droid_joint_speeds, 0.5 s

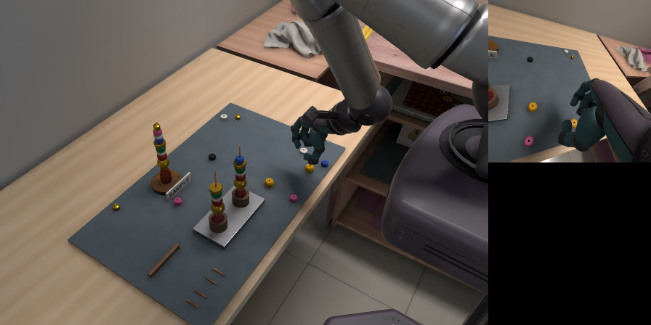R joints -9 67 -28 132 -16 -57 55, 405 -92 850, 12 20 -97, 86 -50 0, 16, tips 17 25 106, 17 69 108, 6 44 74, -10 40 66, -22 39 59. Torso joints 800. Base. Camera 60 566 1512, 45 -58 -68, -79 -61 -1

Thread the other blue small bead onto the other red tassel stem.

[0.50, 0.45, -0.22, -0.52, -0.76, -0.45, -0.06, 0.83, 0.000, 0.000, 0.000, 0.000, 0.000, 0.000, 0.000, 0.000, 0.000, 0.000, 0.000, 0.000, 0.000, 0.000, 0.000, 0.001, 0.000, 0.000, 0.000]
